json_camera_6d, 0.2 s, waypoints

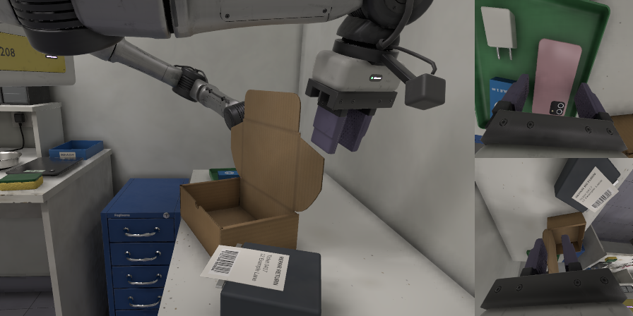R 128 -26 401, -14 87 47, -90 9 -44, 28. L 53 44 902, 26 92 30, 20 25 -95, 80. Base. Camera 1084, 3 -97 -24
{"right": {"position": [0.128, -0.026, 0.401], "rotation": [0.421, 0.485, -0.766, -0.896, 0.090, -0.435], "gripper": 0.028}, "left": {"position": [0.053, 0.044, 0.902], "rotation": [0.945, -0.304, 0.122, 0.202, 0.247, -0.948], "gripper": 0.080}, "base": [0.000, 0.000, 0.000]}

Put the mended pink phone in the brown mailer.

{"right": {"position": [0.128, -0.026, 0.401], "rotation": [0.421, 0.486, -0.766, -0.896, 0.090, -0.435], "gripper": 0.028}, "left": {"position": [0.057, 0.059, 0.907], "rotation": [0.944, -0.307, 0.122, 0.203, 0.246, -0.948], "gripper": 0.080}, "base": [0.000, 0.000, 0.000]}
